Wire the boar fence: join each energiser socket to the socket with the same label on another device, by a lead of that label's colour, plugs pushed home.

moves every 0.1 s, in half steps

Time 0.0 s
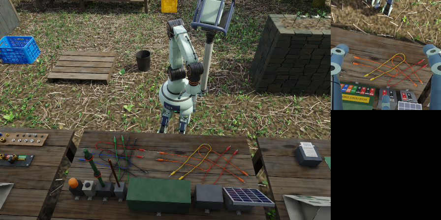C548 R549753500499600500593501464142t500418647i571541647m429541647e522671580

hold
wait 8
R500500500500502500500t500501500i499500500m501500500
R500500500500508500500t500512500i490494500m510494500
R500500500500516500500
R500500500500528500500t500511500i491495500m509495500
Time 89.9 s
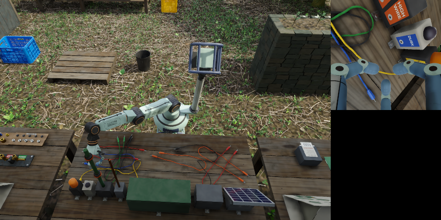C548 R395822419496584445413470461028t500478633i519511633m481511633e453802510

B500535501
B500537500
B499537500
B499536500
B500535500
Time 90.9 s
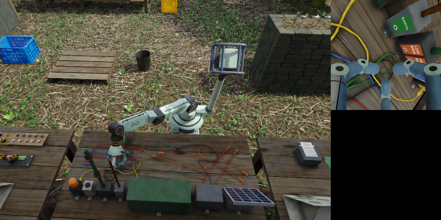C548 R429822418496584445413470461028t500478633i519511633m481511633e489802509

B500515501
B500510500
B500505499
hold
hold
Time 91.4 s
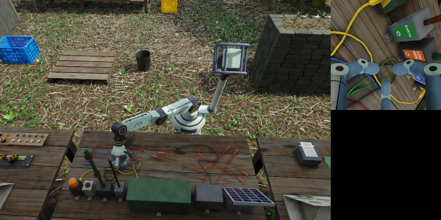C548 R434822418496584445413470461028t500478633i519511633m481511633e494802509

hold
hold
R504486501503504500500e520462502
R510472504504510498500e533438503
R520468505507518498500e540436501
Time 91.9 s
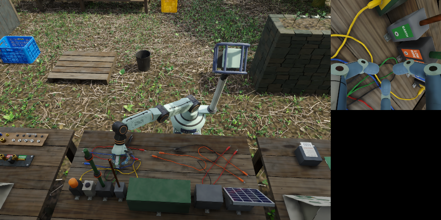C548 R435819418493585447411471465028t500478633i519511633m481511633e497796509

R526476507511526497500
R539480511515536495500
R552484518518546495500
R563490520518552492500
R572496523517552491500
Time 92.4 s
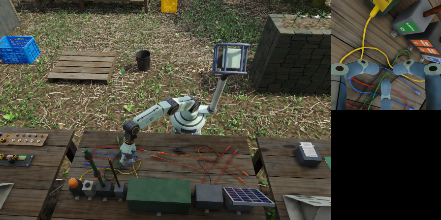C548 R448815423481592466402479499028t500478633i519511633m481511633e514776509

R580504528514552491500
R585508532511554491500
R589514533507554493500
R592520533503556494500
R593522537500556497500
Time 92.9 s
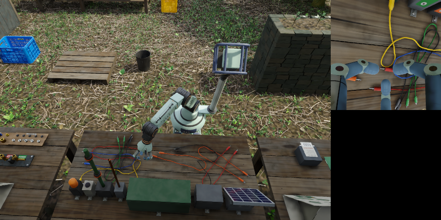C548 R471818433473595483413483546028t500478633i519511633m481511633e534759516

R589524536500554500500
R583528534499554504500
R579532532498554509500
R569534528498554511500
R560534526498552514500
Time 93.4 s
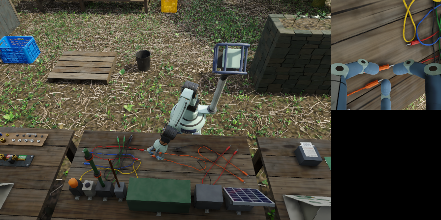C548 R490825443462592496443480579028t500478633i519511633m481511633e548751524

R548534522499548516500
R536532517501544514500
R523534513500536511500
R513534512502528510500
R503530511503518506500
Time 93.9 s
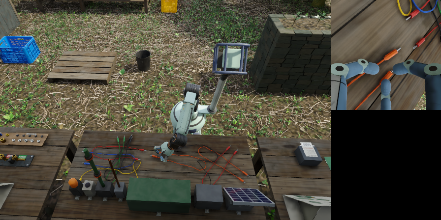C548 R499835448451586512480475595028t500478633i519511633m481511633e551752521

R497526506501508501500
R496514502
hold
R500500500
hold
R497500500t500504500i497498500m503498500
R486502501500502500500t500503498i497498498m503498498
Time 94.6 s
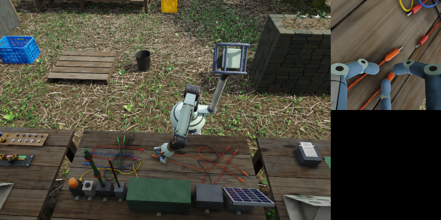C548 R498837449451586514482474595028t500478633i519511633m481511633e551753519

R473502500t500503500i497498500m503498500
R462508500500504503500t500501499i498498499m503499499
R459514503500506503500t500501501i499499501m501500501
R470518503t500501499i498498499m503499499
R486518501t500499500i500500501m500500501
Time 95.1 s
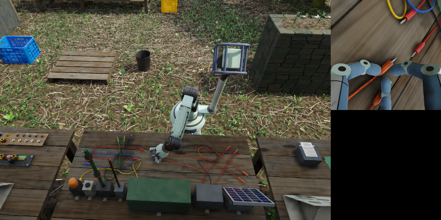C548 R489840449451586516485474595019t500482632i515509632m485509632e547755516

R494518500t500500501
R499518501t500504501i496498501m503498501
R500514500
R501514501t500505500m504497500
R500516500t500500499i499499500m500499500
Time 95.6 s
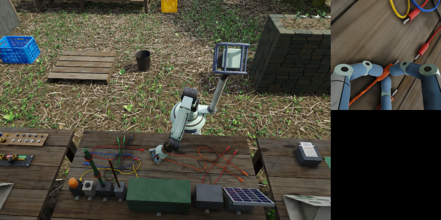C548 R489843449450585515485474596014t500485633i514508633m488507633e547756515

R500516500t500502498i496498497m503498497
R500516500t500502498i494497497m504497497
hold
Ri496498500m503496498
Ri498499500
R500506500
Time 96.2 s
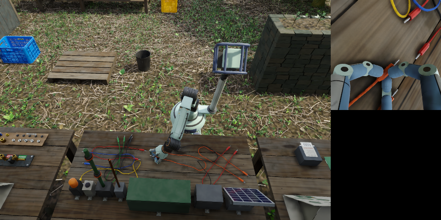C548 R489843449450586515485475596011t500486631i511507630m489508632e547756515

R500496500
R500484500
R500474500t500503498i499499501m504495496
R500468500t500504498i498499501m505495496
R500464500
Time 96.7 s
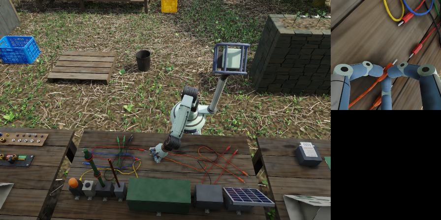C548 R489837449450585515485474596010t500486632i510506631m489507632e547755516

R501466501i499499500m505494496
R500472500
R500484500
hold
hold
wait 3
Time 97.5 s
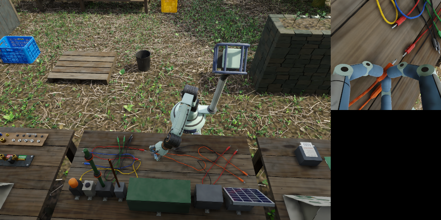C548 R489832449450585515485474595010t500486632i510505631m489507632e548754518

R497482492500494500500t500505496m506493494
R494466483501486501500t500506496i499499500
R491464481500474503500
R491472478500462503500
R488480475500454506500m506492493
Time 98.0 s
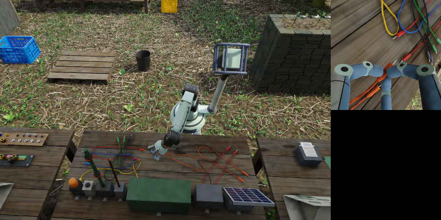C548 R487826445447585506468474591009t500486632i510505631m489507632e549752520

R486484471500450506500
R485488469499450504500i500500501
R482492467499450504500
R482496464497450506500
R480500463497450506500
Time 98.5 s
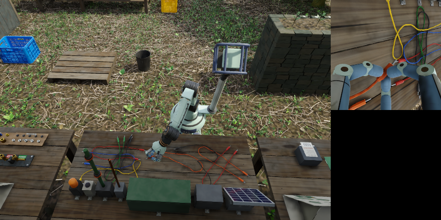C548 R483823435447582480432472567010t500486632i510505631m489507632e549750525

R481502461499450504500t500507495i499500500m508492492
R481506461497450503500t500508495i498499500m509491492
R480510463496452504500i497498499m510490491
R482510467496456504500t500508494
R485510467497460503500m509491491
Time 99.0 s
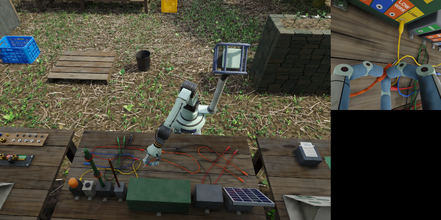C548 R479825424458580457410470532009t500486632i509505631m489506633e546751524

R486510468497462503500t500505496i501501501m506493493
R486512471497464503500
R488510472497466503500t500506496i501501502
R487512469496464502500m507492493
R487514469496462502500i500500501
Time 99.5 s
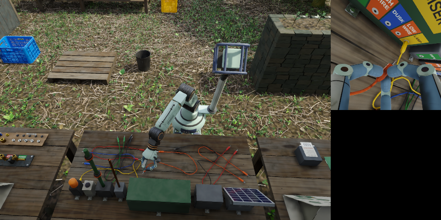C548 R476828415474578443405469501010t500486632i510506632m488506632e539755520

R487518469499462501500i499499500m508492493
R490518469499464501500i499500500m507493493
R492520468496468502500
R492522468496474502500
R493520472497484500500
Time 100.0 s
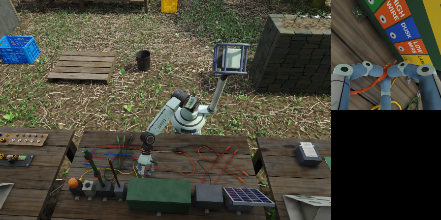C548 R474833406492576436409468473010t500486632i510506632m488506632e530763513

R498514479499492499500
R500508489
hold
hold
hold
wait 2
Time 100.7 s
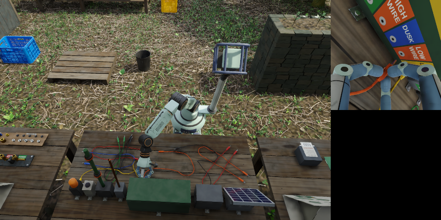C548 R474835403495576435410468470010t500486632i510506632m488506632e528765511

hold
hold
R500498492500496500500
R499496486499492501500i500499500m507493494
R498498485499492501500
R500498489500494500500
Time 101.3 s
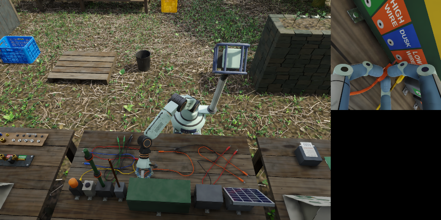C548 R474835400497576435412467466010t500486632i511506632m488506632e527767509

R500498494t500506497i494497495m508496495
hold
hold
R499500499
hold
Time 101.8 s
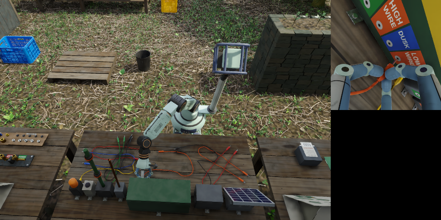C548 R474835400498576435412468465007t500487632i507504628m489508633e526768509

R500500497
R500500494503504500500
R500500492506506500500
R500502492
R500502492
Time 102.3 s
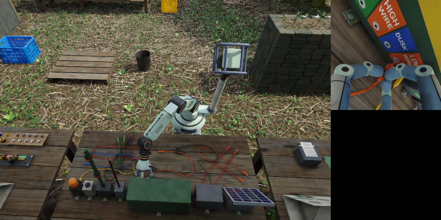C548 R473835398496577437411468467007t500487632i506503627m489508633e526769507

R500500492
R500498489i498499500m508494494
R500500489t500506496i497498499m509493493
R500502489t500507496i496498499m510493493
Rt500508495m511493492
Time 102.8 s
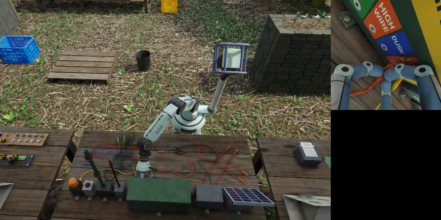C548 R473835396496577437411468467006t500486632i505503627m489507633e525771506

hold
R500500497i497498499
hold
Rt500508495i498499500m510493492
Rt500503497i503502503m505496495
Rt500498499i509505505m499500498
Rt500497500i511506506m497501499
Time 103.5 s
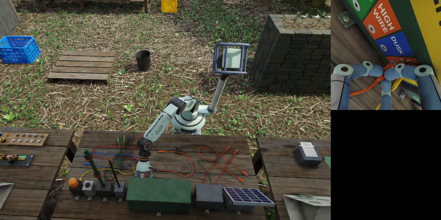C548 R473835396496577437411468467007t500486632i506503628m489507633e525771506

Rt500497501i511506506m496502500
Rt500498501i508505504m496502501
Ri508505503
Ri509505504m495502502
R500500500499500499500t500500499i509506504
R500502506493500499500i510506505
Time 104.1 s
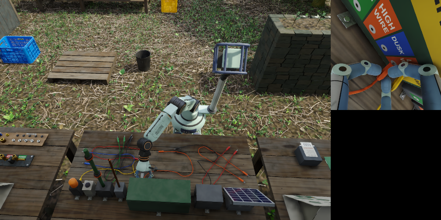C548 R474835396496577436411468467015t500483633i511507631m487508632e525771506

R501504514483498501500i510506505m495502502
R500504524472496504500
R498506528470498503500i501500500
R498506523476498502500i496497498m497500501
R498504514485498502500t500505501i493495498m504497500
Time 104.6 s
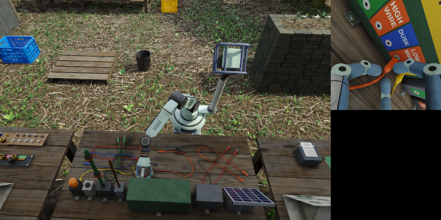C548 R474835401497562422412461472024t500483632i520512635m483510633e528764512

Rt500504500i493496498
Rt500504500i494497499m506498499
Rt500504500i495497499m506498499
R501500499i495497500m505498500
R500500497t500504500i495497500m505497500
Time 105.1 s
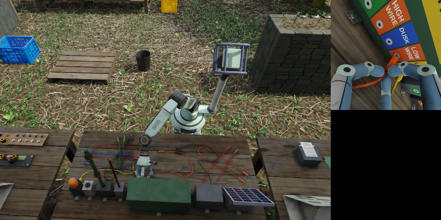C548 R474835402497558419412460474008t500489633i510506633m490506633e528764513

R498500496t500505500i496497500m504497500
R500500494t500505500i495497500m505497500
R500500492t500505499i500500499m505497499
R499500486t500503498i496498498m504498497
R499500480t500506496i494497496m508496495
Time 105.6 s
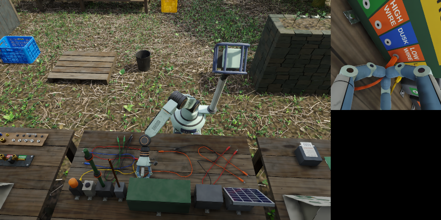C548 R473835401497559419412460474001t500491634i507504632m492505634e527765512

R499500477t500506496i493496496m508495494
R499500475
R499500475t500505497i496498498m507496496
R498504476
R498504476m507498497
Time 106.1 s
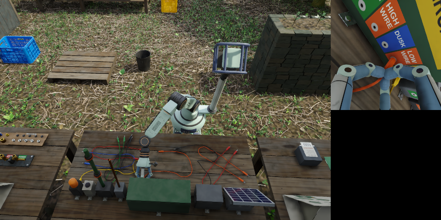C548 R473835399497559419412460474000t500490632i504502631m491503632e527766511

hold
hold
R498504485
R500504492t500504499i500501500m505500498
R500504494t500498500i506504501m499503500
R500500497t500495501i509505502m496505501
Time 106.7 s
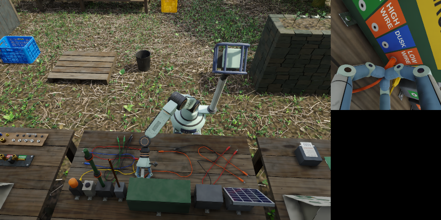C548 R473835399498559419412460474003t500489632i506503630m490503632e527765511

R500494500t500491501i511506503m493506501
R502490504500502500500m494506501
R502482513500504500500t500492500i508505501m490507500
R505478521504506498500m491507500
R511478529510510498500t500497500m493505500
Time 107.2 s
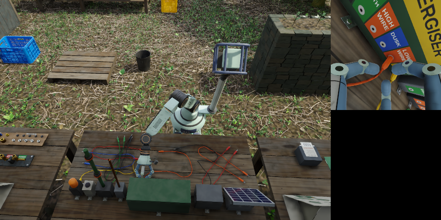C548 R474831402495560420411461476028t500478633i518510633m479513632e529762514

R517478532514516499500m499500500
R520480532518522498500m502498500
R520482532520524496500
R521486530518524495500
R524488530517524494500
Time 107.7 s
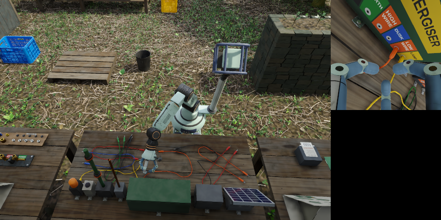C548 R479826411481572433407466489029t500478633i519511633m480512632e538755520

R525490532518526492500
R527490536518528492500
R533490541518530492500
R539492549518532489500
R545494555517536488500
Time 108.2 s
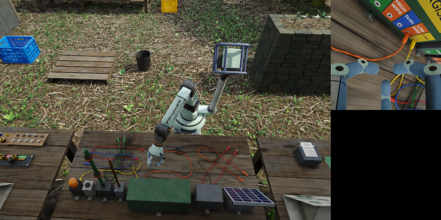C548 R487824424471583453404473510029t500478633i519511633m480511632e546750526

R549498562515542489500
R555500567512546490500
R559504571510548490500
R558510570507548493500
R555516567504548496500
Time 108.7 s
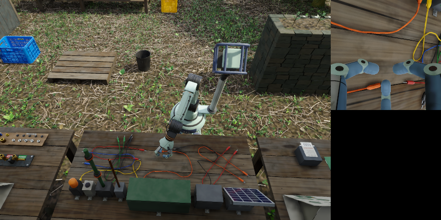C548 R501825443462589474415477547029t500478633i519511633m480511632e555744536

R549522562501548499500
R540524554500548503500
R531528543499546504500
R523530534497540506500
R511532526500534506500
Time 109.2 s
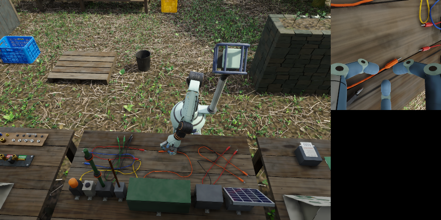C548 R509832457451587491442475577029t500478633i519511633m480511632e558743541

R505534521500528506500
R499530510500516503500
R495524506501508501500
R494514503
R497504500500500500500
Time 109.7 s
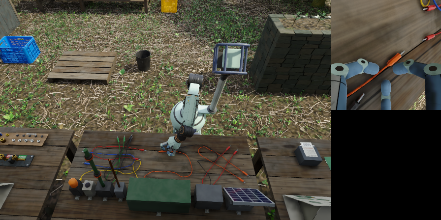C548 R508838459448585497451473583029t500478633i519511633m480511632e557744537

hold
hold
R487500499t500501499i498499499m501499500
R475502501t500503498i496497497m504498498
R465506503499500499500t500501499i499499499m501500500
R463512501t500502499i497498498m503498498
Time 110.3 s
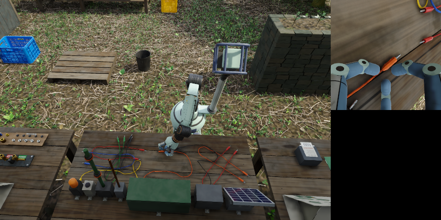C548 R504838459449586496451474583024t500480632i517509631m483510631e556744536

R475516501t500502501i499500501m502499501
R486518501t500501500i499499500m501499500
R494516500t500503499i496498498m504497498
R500516500t500501500i499500500m501500500
R500516500t500502499i497499499m503498499
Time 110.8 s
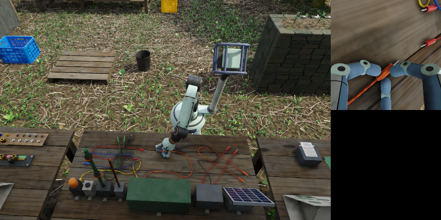C548 R500843459449586496451475583017t500482631i514508630m486508630e555745533

R500514500t500503501i498499502m502499502
R499514501t500503502
R499516501t500503502i500500502m502498502
Rt500504501i502501501m502497501
Rt500499500i500500501m499498500
Rt500501499i496497499m502496498
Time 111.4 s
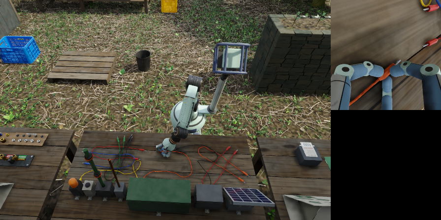C548 R500843459449586495451475583013t500487632i514509631m489509632e555745533

R496514502i496497498m502496497
R497506503
R499496501t500502499
R499486501i498499500
R499476501t500503498i497498499m504497497
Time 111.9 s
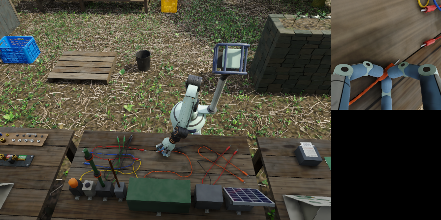C548 R500842459449586496451475583011t500486632i511506630m489508632e555745534

R500466500t500502499i499499500m503497498
R500462500t500503499i498499500m504497498
R500466500
R500472500t500504498i498499500m505496497
R500484500
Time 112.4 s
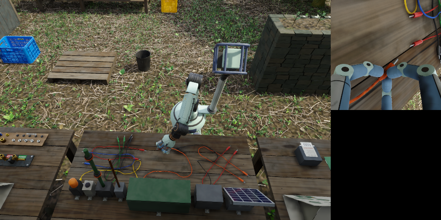C548 R500833459449586496451475583009t500487632i509505630m489508632e556744537

hold
hold
hold
R488480492501494501500t500504497m505495495
R472462483503486503500t500505497i499499499m506494495
R457462476507474504500
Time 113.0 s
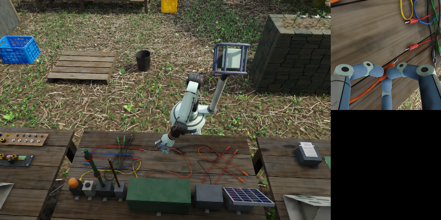C548 R497828457448585494447473580009t500487632i509505630m489508632e556744538

R441468470512462508500
R423474459512452511500
R409480451512448514500i499500500m507494494
R399488447511448515500t500506496i498499500m508493493
R393494442508448515500i497499499m509492492
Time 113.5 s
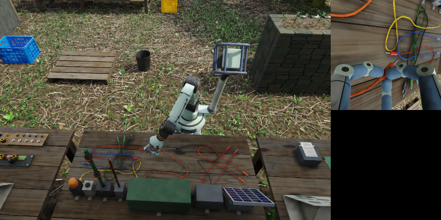C548 R476822445446582481422460548008t500487632i508505629m489508632e550747531

R389500441508450515500t500507495
R390506439506450517500
R396510442503452517500i498499500
R403512446502456515500
R412514448502460515500i499500502m509491491
